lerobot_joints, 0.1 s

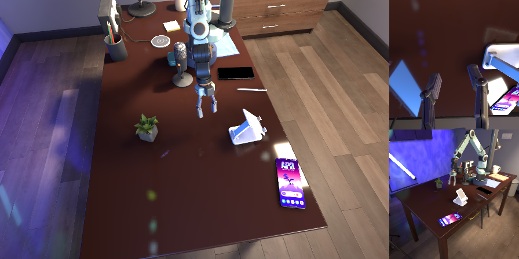R joints -26 36 15 106 4 25 -28, 333 271 120, 12 21 -97, -89 46 -1, 40. Camera 703 505 677, -43 -33 -84, -59 81 -2
{"j1.pos": -25.6, "j2.pos": 36.5, "j3.pos": 15.0, "j4.pos": 106.0, "j5.pos": 3.9, "j6.pos": 25.5, "j7.pos": -28.3, "grip.pos": 43}

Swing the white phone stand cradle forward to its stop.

{"j1.pos": -14.7, "j2.pos": 34.9, "j3.pos": 21.8, "j4.pos": 113.9, "j5.pos": -11.1, "j6.pos": 15.7, "j7.pos": -15.9, "grip.pos": 43}
